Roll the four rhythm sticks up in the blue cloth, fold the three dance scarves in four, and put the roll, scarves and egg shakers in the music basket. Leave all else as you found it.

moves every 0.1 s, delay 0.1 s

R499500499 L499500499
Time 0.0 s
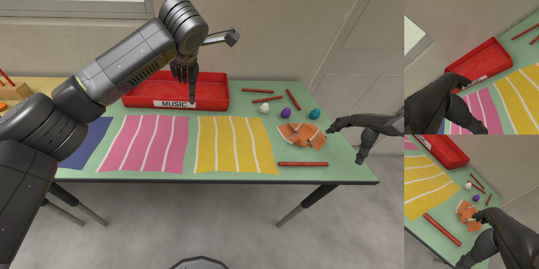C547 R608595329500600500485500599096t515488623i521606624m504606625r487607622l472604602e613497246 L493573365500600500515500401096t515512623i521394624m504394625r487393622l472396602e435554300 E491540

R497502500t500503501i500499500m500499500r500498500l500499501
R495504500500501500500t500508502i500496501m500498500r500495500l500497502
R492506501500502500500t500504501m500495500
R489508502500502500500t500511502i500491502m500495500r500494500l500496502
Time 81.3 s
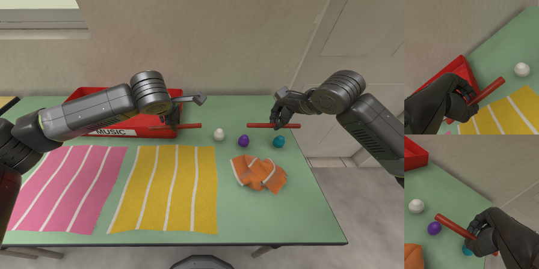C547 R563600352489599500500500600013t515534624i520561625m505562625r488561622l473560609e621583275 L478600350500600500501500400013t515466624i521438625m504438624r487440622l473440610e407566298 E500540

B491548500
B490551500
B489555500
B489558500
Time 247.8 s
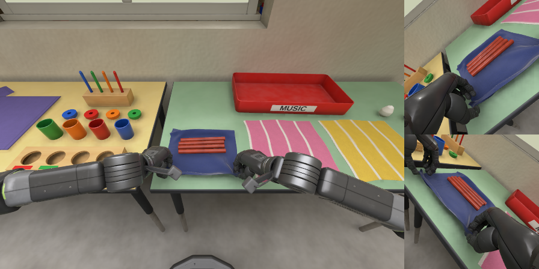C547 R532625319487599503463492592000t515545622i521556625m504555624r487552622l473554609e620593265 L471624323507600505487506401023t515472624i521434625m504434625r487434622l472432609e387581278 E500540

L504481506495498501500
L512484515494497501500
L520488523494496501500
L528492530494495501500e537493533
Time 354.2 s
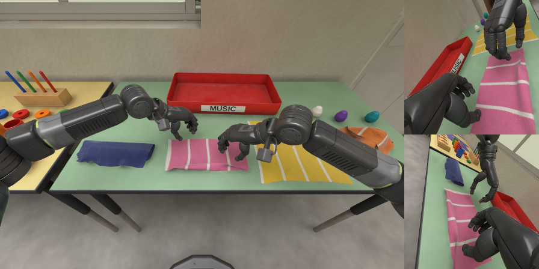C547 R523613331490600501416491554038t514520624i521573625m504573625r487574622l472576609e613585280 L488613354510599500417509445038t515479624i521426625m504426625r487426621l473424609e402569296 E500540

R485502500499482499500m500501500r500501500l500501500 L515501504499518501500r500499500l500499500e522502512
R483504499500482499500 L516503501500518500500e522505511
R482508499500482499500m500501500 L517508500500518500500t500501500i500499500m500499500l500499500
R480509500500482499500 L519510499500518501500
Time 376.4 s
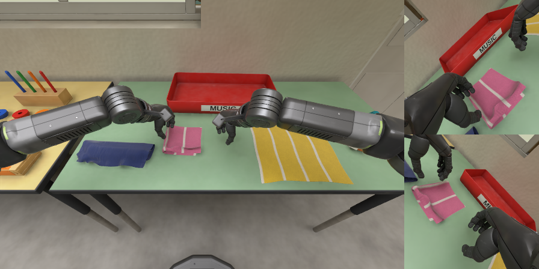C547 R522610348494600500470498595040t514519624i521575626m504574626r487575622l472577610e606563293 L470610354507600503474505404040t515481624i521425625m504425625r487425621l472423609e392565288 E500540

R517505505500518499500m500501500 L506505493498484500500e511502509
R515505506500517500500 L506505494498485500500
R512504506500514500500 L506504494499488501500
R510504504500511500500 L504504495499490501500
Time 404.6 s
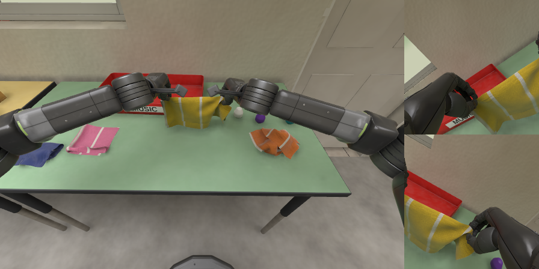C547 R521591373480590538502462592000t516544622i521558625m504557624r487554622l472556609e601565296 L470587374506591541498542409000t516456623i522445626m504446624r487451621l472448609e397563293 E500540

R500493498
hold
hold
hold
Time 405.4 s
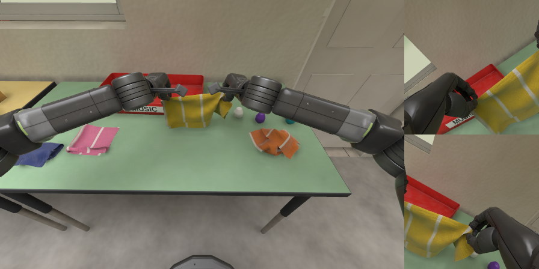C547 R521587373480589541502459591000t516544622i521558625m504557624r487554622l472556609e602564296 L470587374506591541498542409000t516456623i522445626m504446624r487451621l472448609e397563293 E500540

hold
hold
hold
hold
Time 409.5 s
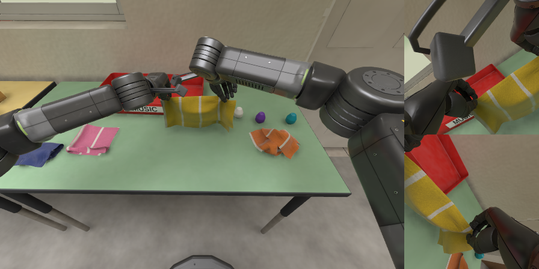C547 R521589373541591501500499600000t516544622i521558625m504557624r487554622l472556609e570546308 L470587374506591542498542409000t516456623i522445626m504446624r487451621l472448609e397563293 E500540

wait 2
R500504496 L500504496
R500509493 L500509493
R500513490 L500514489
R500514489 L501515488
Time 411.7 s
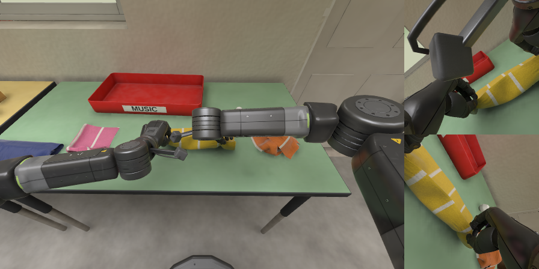C547 R520616344541591501500499600000t516544622i521558625m504557624r487554622l472556609e578560307 L470614345506591542498542409000t516456623i522445626m504446624r487451621l472448609e389579283 E500540

R500515481e500509499 L500515481e498506495
R500515481 L500515481
R500516480 L500515480
R500513481 L500514481
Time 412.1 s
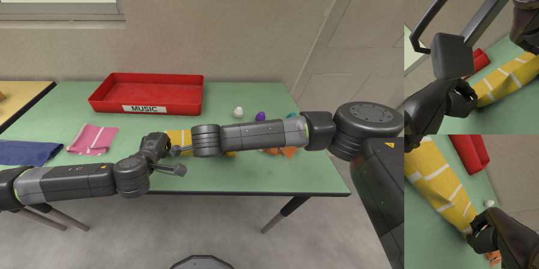C547 R520621337541591501500499600000t516544621i521558625m504557624r487554622l472556609e578562307 L470619338506591542499542409000t516456623i522445626m504446624r487451621l472448609e389581281 E500540

R500509481 L500512481
R500506482 L500509482
R500504485e498499501 L501507485
R500503489e497494502 L500505489
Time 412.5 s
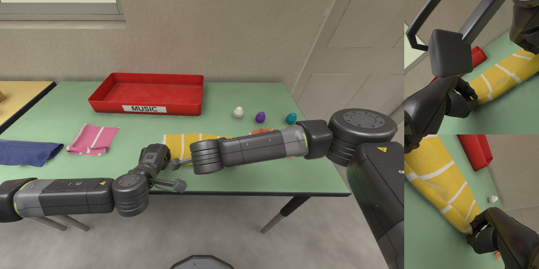C547 R520625330541591501500499600000t516544621i521558625m504557624r487554622l472556609e578566306 L470624331506591542498542409000t516456623i522445626m504446624r487451621l472448609e388585278 E500540

R500501494
R500501497 L500501497
hold
R501501499 L501501499
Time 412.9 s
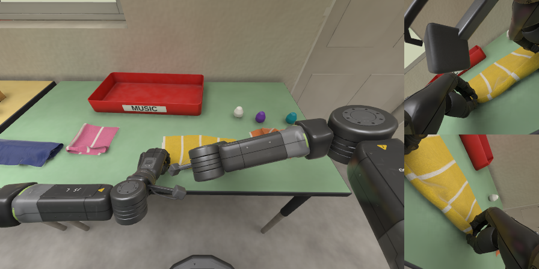C547 R520625327541591501500499600000t516544621i521558625m504557624r487554622l472556609e578564307 L470625328506591542498542409000t516456623i522444626m504446624r487451621l472448609e388586277 E500540

hold
R501498500 L501498500
R500493501e499490501 L500492501e500493503
R500488502e499481501 L500486502e500490505
R500484502499500500500e498474502 L500483502
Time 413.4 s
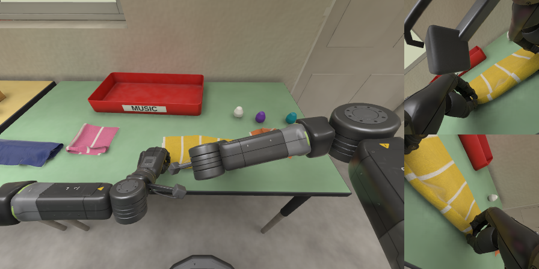C547 R520624327541591500500499600000t516544621i521558625m504557624r487554622l472556609e578563307 L470623328506591542498542409000t516456623i522445626m504446624r487451621l472448609e388585278 E500540

R501481503e498470501 L501479503
R501478504e499472499 L501477504
R501477504e501478498 L501475505
R500477504e501480498 L501476505
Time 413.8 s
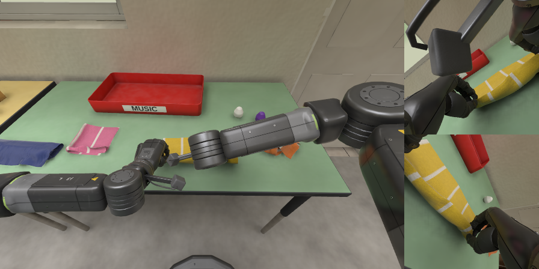C547 R520615329541591500500500600000t516544621i521558625m504557624r487554622l472556609e577550307 L470614331506591542498542409000t516456623i522445626m504446624r487451621l472448609e388579280 E500540

R501477505e500476498 L500476505
R500475506e500474497 L500475505
R500476505e502478496 L500476505
R500475505 L501475506
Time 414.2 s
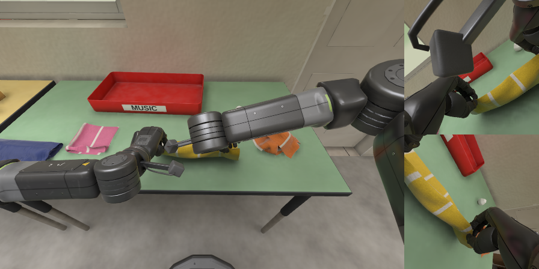C547 R520605331541591500500500600000t516544621i521558625m504557624r487554622l472556609e577542306 L470604332506591542498542409000t516456623i522445626m504446624r487451621l472448609e388575282 E500540

R501475505500501500500 L501476505
R501476504 L500476504
R500476504 L500476503
R500478502e501485496 L500478502
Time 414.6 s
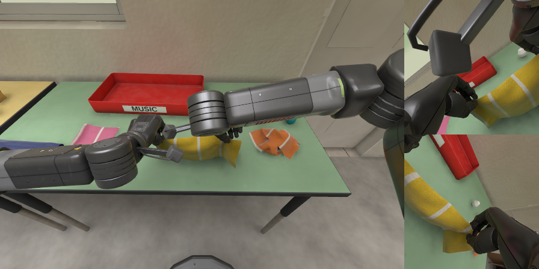C547 R520596333541591499501501600000t516544621i521558625m504557624r487554622l472556609e578537305 L470595334506591541498542409000t516456623i522445626m504446624r487451621l472448609e388570284 E500540

R501482501e500480494 L500482502e501488504
R501486501e500479493 L500485501
R500490500e499487496 L501490500
R500496499e500494498
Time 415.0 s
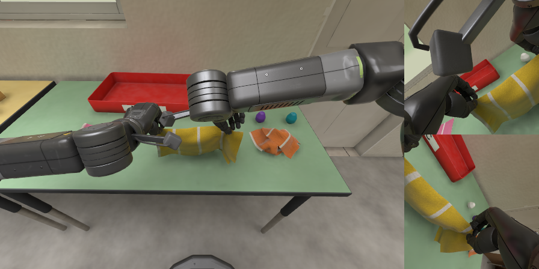C547 R521588334541591499501500600000t516544621i521558625m504557624r487554622l472556609e578529302 L470587335506591542498542409000t516456623i522445626m504446624r487451621l472448609e388565285 E500540

hold
L500501499
hold
hold
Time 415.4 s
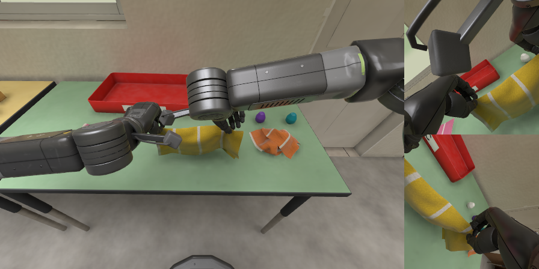C547 R520588334541591499501500600000t516544621i521558625m504557624r487554622l472556609e578528302 L470587335506591541498542409000t516456623i522445626m504446624r487451621l472448609e389565285 E500540

hold
hold
hold
hold
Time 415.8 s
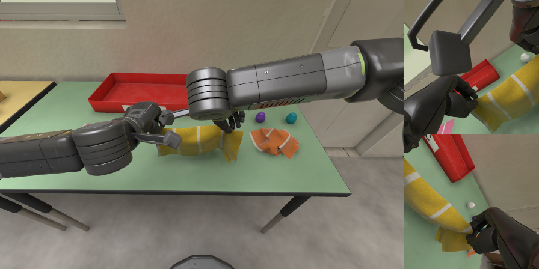C547 R520588334541591499501500600000t516544621i521558625m504557624r487554622l472556609e578528302 L470587335506591542498542409000t516456623i522445626m504446624r487451621l472448609e388565285 E500540

hold
hold
hold
hold
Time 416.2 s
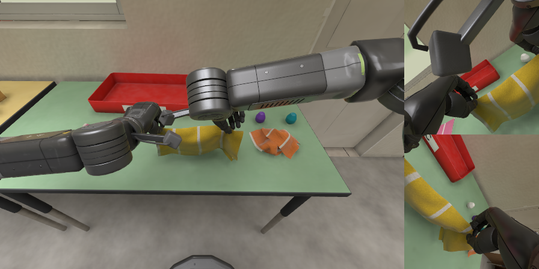C547 R520588334541591499501500600000t516544621i521558625m504557624r487554622l472556609e578528302 L470587335506591542498542409000t516456623i522445626m504446624r487451621l472448609e388565285 E500540

hold
hold
hold
hold
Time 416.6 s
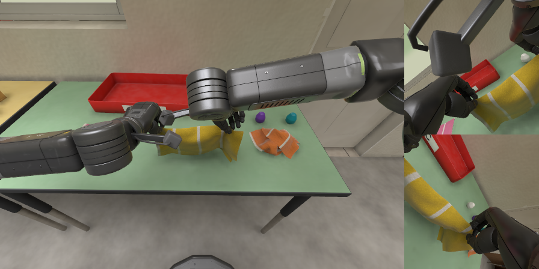C547 R520588334541591499501500600000t516544621i521558625m504557624r487554622l472556609e578528302 L470587335506591542498542409000t516456623i522445626m504446624r487451621l472448609e388565285 E500540

hold
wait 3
R500500499
R500496498 L500496499
R500493498501499501500 L500493498
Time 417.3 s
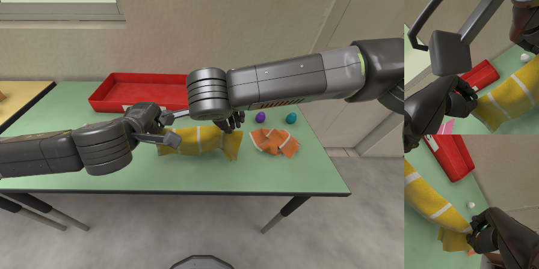C547 R520588334541591499501500600000t516544621i521558625m504557624r487554622l472556609e578528302 L470587335506591542498542409000t516456623i522445626m504446624r487451621l472448609e388565285 E500540

R500500502 L500499502
R501511507 L501510507
R501518513499500500500 L501518513499500500500
R500519516498500500500 L500519515498500500500
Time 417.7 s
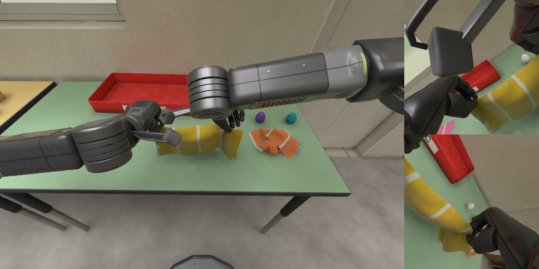C547 R520588335540592500500500600000t516544621i521558625m504557624r487554622l472556609e578529302 L470587337506591541498542409000t516456623i522445626m504446624r487451621l472448609e388565286 E500540

R500518517498500500500 L500518517498500500500
R500517517498500500500 L500517518498500500500
R501516517498500500500 L501516517498500500500
R501517518498500500500 L501516517498500500500
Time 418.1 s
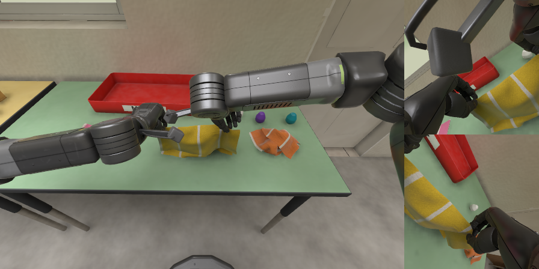C547 R520595342540591497501503600000t516544621i521558625m504557624r487554622l472556609e577534304 L470594343506592539498539408000t516456623i522445626m504446624r487451621l472448609e389569285 E500540

R501517517498500500500 L501517517497500500500
R500517517497500500500 L500517517497500500500
R500517516497500500500e494508503 L500517516497500500500e505501504
R500517516498499501500 L500517516498500500500
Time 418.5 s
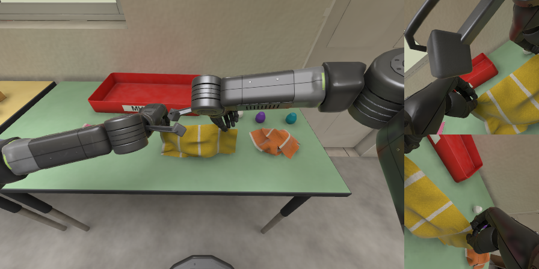C547 R520603350541591493501508600000t516544621i521558625m504557624r487554622l472556609e574539306 L470602351506594534498535406000t516456623i522444626m504446624r487451621l472448609e392571287 E500540

R501517516498499501500 L500517517498500500500
R501518517498500500500 L500517517498500500500
R501517517497500500500 L501517516497500500500
R500518517497500500500 L501517516497500500500
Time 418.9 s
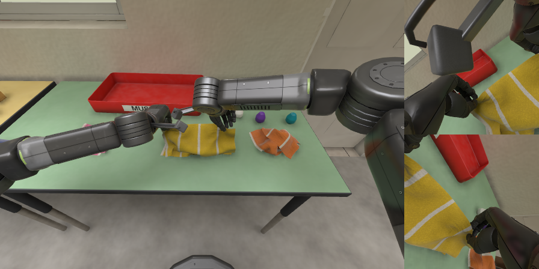C547 R520609356540591490500511599000t516544621i521558625m504557624r487554622l472556609e572543307 L470608357506595531498532405000t516456623i522444626m504446624r487451621l472448609e393573288 E500540

R501517517498500500500 L500516517497500500500
R500517517498500500500 L500516517498500500500
R500516517498500500500 L500516517498500500500
R501516517497500501500 L501516517497500500500
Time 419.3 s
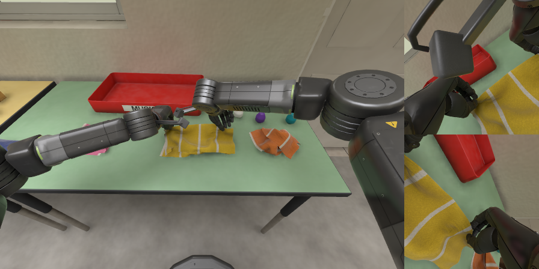C547 R520616363541590486500515599000t516544621i521558625m504557624r487554622l472556609e568548308 L470614364506596527498527404000t516456623i522444626m504446624r487451621l472448609e397575290 E500540

R501516518497500500500 L501515518497500500500
R501515519497500500500 L500514519497499500500e511500508
R500512517497500500500 L500512518497500500500
R500509516 L500510516498500500500
